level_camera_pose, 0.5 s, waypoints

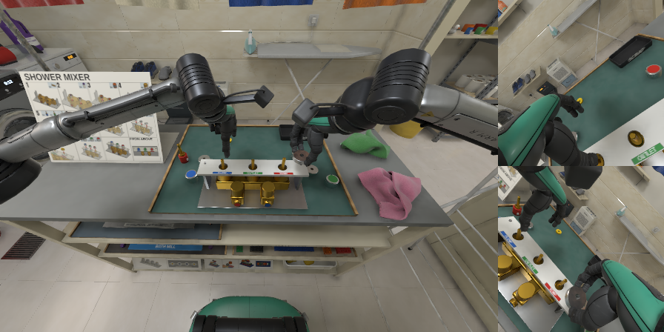R 129 277 295, 0 100 0, -26 0 97, 32, tips 15 21 124, 24 69 125, 6 68 125, -10 42 56, -22 41 51. L -56 297 363, 1 100 0, -4 0 -100, 72, tips 15 -3 124, 24 -90 125, 6 -90 125, -10 -40 66, -22 -39 59. Base. Head 1 39. Camera 450, 0 74 68, 100 0 0
R532569324500600500474500597032t500500500i500500500m500500500r500500500l500500500 L486574341501600500496500400072t500500500i500500500m500500500r500500500l500500500 B500500500 E500500

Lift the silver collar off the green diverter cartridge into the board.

R551590319501600500491500600018t501520495i499489497m500492497r500501499l500501500 L503573331500600500498500400072 B500500501 E502500
